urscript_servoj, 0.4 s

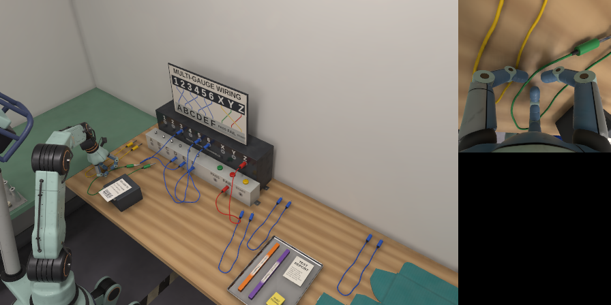R joints -43 13 95 -27 59 146, 436 287 9, 21 -12 -97, -3 -99 11, 23, tips 0 -20 133, 17 10 133, -17 10 132. Torso joints 19. Base. Camera -168 -976 1186, 58 50 -65, 64 -77 -3
servoj([-0.7531, 0.2291, 1.6622, -0.4693, 1.0334, 2.5510])
rq_move(213)
set_thumb([0.000, -0.020, 0.133])
set_index([0.017, 0.010, 0.133])
set_middle([-0.017, 0.010, 0.132])
set_torso([0.019])
set_base([0.000, 0.000, 0.0000])

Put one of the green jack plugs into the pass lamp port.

servoj([-0.7673, 0.1975, 1.6095, -0.4993, 1.1061, 2.5350])
rq_move(212)
set_base([0.000, 0.000, 0.0001])
